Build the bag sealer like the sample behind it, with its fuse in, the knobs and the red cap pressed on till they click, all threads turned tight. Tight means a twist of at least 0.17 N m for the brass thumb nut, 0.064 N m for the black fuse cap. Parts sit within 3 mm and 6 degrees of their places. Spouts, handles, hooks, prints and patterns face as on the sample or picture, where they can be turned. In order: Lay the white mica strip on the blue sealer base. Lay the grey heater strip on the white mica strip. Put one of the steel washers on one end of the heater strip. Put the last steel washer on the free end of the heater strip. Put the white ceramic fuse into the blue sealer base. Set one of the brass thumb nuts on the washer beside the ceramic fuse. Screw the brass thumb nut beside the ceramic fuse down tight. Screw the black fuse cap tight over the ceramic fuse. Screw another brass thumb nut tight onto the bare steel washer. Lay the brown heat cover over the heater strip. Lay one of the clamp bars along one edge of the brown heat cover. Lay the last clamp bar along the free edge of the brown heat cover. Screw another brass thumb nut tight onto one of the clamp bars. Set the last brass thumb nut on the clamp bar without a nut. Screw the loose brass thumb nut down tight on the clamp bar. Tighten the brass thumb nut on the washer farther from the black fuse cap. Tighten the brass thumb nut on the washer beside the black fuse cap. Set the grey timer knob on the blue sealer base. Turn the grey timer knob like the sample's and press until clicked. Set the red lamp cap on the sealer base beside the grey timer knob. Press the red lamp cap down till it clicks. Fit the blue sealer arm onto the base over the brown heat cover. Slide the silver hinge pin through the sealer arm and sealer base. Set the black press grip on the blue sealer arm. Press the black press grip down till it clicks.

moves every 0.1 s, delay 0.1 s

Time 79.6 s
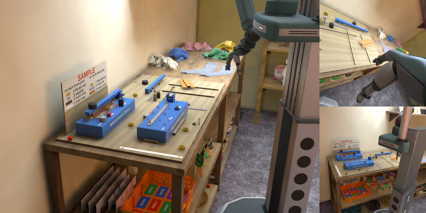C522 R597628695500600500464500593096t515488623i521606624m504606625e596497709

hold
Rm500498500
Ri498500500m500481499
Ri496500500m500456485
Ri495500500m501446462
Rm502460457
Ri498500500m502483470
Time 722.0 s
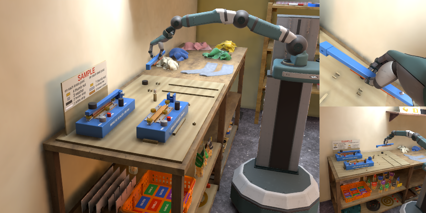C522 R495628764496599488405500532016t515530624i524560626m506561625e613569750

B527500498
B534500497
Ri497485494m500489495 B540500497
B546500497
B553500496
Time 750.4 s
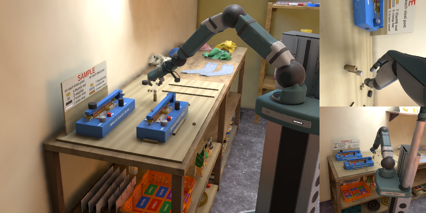C522 R495650704497577564400500494014t515526624i515567625m506544574e579550634

R500508501
R500516501
R500518500
R500515500
R500510500
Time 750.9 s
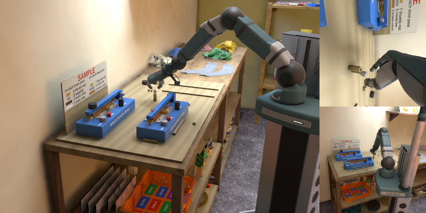C522 R495655705497577564400501494014t515526624i515567625m506544574e578553636

R500507500
R500504500500500501500
hold
hold
Rt500505500i500495500
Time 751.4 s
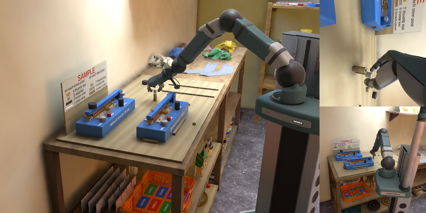C522 R495659705496577564400500495014t515526624i515567625m506544574e576555637

hold
Ri500495500
Rt500504500i500495500
Ri501495500
Rt500504500i501494500
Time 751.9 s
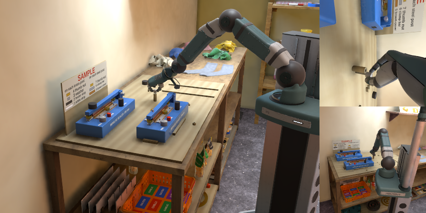C522 R495658705496577564400500495005t515532624i515561626m506544574e576555637

Rt500502499i500496499m500500499
Rt501507498i501493497m500500497
Rt501508497i501492496
Rt501510497i501492497m500500497
Rm500500497
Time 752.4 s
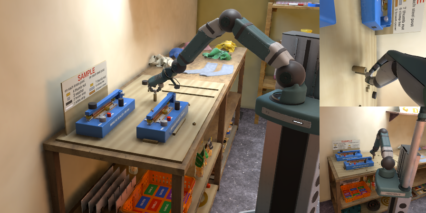C522 R495659705496577564400500495004t515532624i516558625m506544572e576555637

Rm500500497
Rt501509498m500500497
hold
Rm500500497
hold
R500497499m500500497
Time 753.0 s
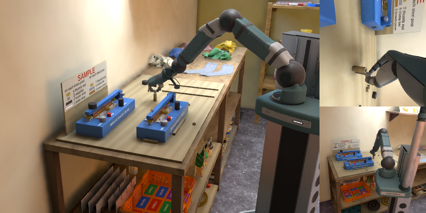C522 R495658705496577564400500495004t515533624i516559625m506544567e576555637

R500492499
R501484500m500500497
R501478500
R500475500
R500476500
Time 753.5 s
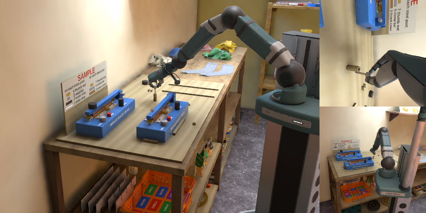C522 R495651705496576564400500494004t515533624i516559625m506544563e578551635

R500485500
hold
hold
hold
hold
R500490500
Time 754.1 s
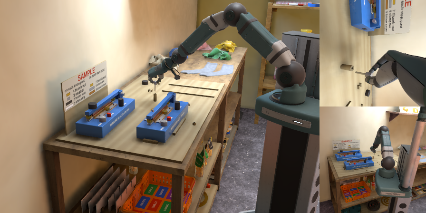C522 R495646704496577564400500494004t515533624i516559625m506544563e580548634

R500482500
R501485500
R501494500
hold
hold
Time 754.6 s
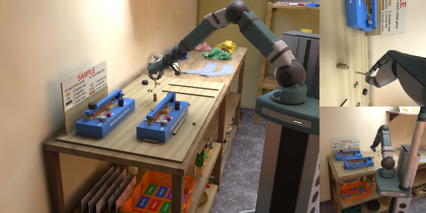C522 R495641705496577564400500494004t515533624i516559625m506544563e582546632

hold
B500500505
B500500514
B500500525
R500500499 B500500534
B500500543
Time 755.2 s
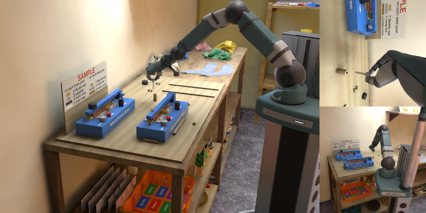C522 R491641699494577564400500491004t515533624i516559625m506544563e581546630

R499500499 B500500552
B500500560
B500500566
B500500571
B500500576
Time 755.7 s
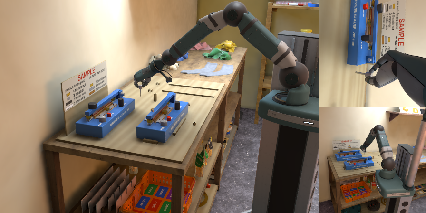C522 R475641667481577561404500471004t515533624i516559625m506544563e577546617

R500499499 B500500580
B500500582
B500500582
B500500583
B500500582
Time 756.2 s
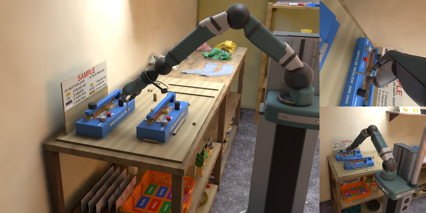C522 R464641615464577553417500445004t515533624i516559625m506544563e576546597

B500500578
B500500573
B500500569
B500500563
R500500500 B500500555
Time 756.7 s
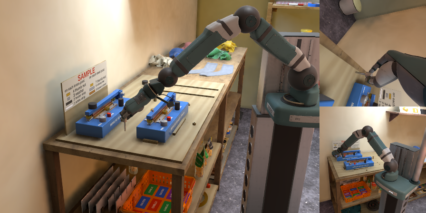C522 R468641565451577541435500424004t515533624i516559625m506544563e581546578

B500500546
R500500501 B500500538
B500500529
B500500519
R500500500 B500500509
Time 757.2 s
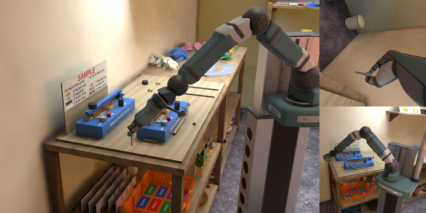C522 R477641537445577533449500414004t515533624i516559625m506544563e586546568

R500500501
hold
hold
hold
Rt502510497i501492498m500501500 B501500499
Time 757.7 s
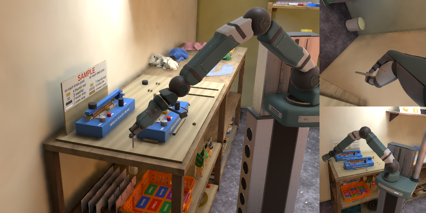C522 R478641534444577532450500413004t515533624i516559625m506544563e586546568

B503500493
B508500484
B513500473
R500500500500500500500 B517499464
R500500501 B521499455
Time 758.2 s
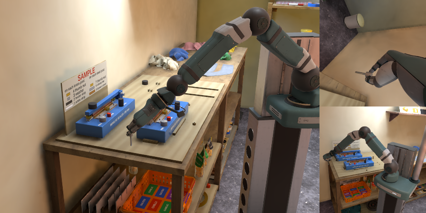C522 R475641540446577535445500416004t516533624i516560626m506545563e585546567

B526499447
R500500500 B530498441
B532498434
R499500501 B534498429
B537497425
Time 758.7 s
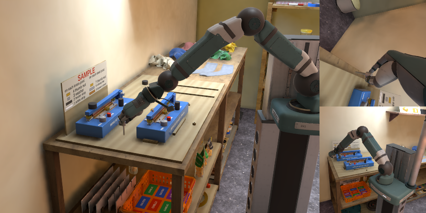C522 R466641563455577546428500430004t516533624i516560626m506545563e580546566

R500500500500500500500 B539497420
R500500500t501508498 B540497418
B540497419
B540497417
B539497420
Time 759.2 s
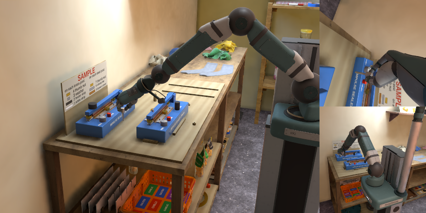C522 R463641597471577557411500455004t516533624i516559626m506545563e572546566

B538497422
B537497425
B534497431
R500500500 B531498437
B528498444
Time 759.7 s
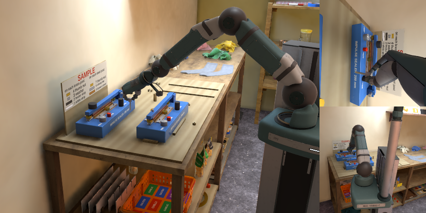C522 R468641628488576563402500481004t516533624i516559626m506545563e565546568

B524498452
R500500500 B520499460
B515499469
R500499499 B511499477
B506499485
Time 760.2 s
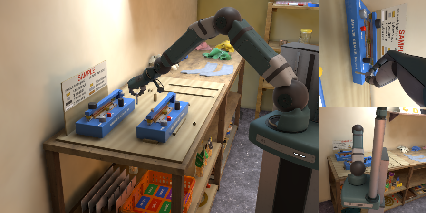C522 R475641643498577564400500496004t516533624i516559626m506545563e561546570

R500500499
hold
hold
hold
hold
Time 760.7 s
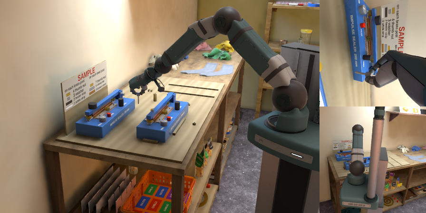C522 R476641645498577564400500498004t516533624i516559626m506545563e560546570

R504499501498503502500 B500500500
R509498502495507505500
R513497503493510507500
R514497504492511508500
R515497504491512509500
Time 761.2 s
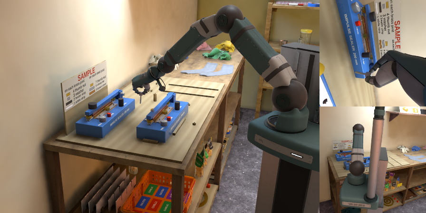C522 R480641645499581558401492509004t516533624i516559626m506545563e562544570

R517497504491513509500t500509497
R518497504491513509500
R517497504491513509500
R517497505491513509500
R517497505492513510500
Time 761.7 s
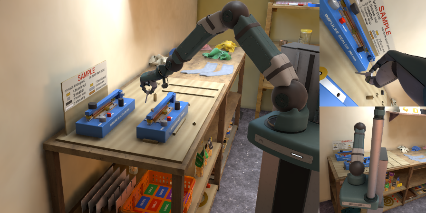C522 R488640647496590544408480533004t515533624i516559626m506545563e567541570

R517497505492513510500
R518498504492513510500
R517497504492513510500
R518497504492513510500
R518498505492513509500
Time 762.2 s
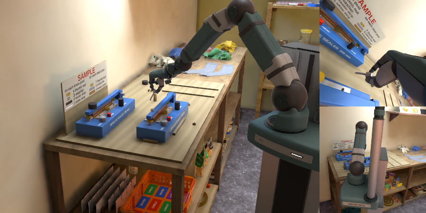C522 R497638649487594532424470557004t515533624i516559626m506545563e572538570

R517498505492512510500
R518498504492513510500
R518498504492513510500
R518497504492513511500
R518498504493513511500
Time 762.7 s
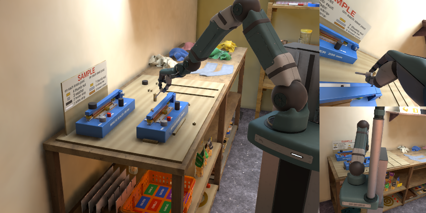C522 R505637650476595522445468577004t515533624i516559626m506545563e576535570

R518498504493512511500
R518498504493512510500
R518498504493512511500
R518499504493513511500
R518499503493513511500
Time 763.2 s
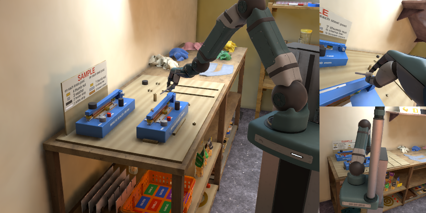C522 R514636652460590517471471591004t515533624i516559626m506545563e581533570

R518499503493512511500
R518500503493512512500
R518500504493512512500
R518502503494512512500
R519503503494512512500
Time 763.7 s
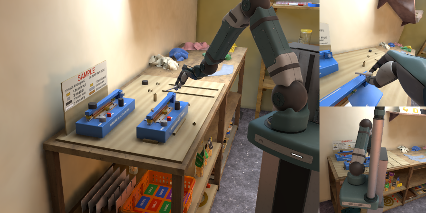C522 R523635653445582516498480598004t515533624i516559626m506545563e584532570

R519505503494512512500t501508498i501490497
R518506503494512512500
R517509503494512512500
R517512503495511511500
R515517502496509510500
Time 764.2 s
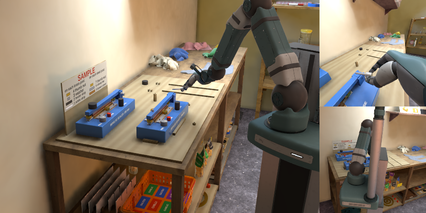C522 R531638655432570521523493597004t515533624i516559626m506545563e586532572

R511521502496508508500
R507526501497505505500
R504527501
R502518500
R501507500
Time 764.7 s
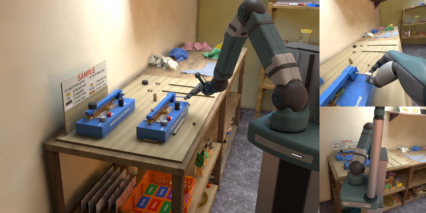C522 R535651656427564524532501595004t515533624i516559626m506545563e584539580

hold
hold
R499499503
R498498505
R497499504500500501500
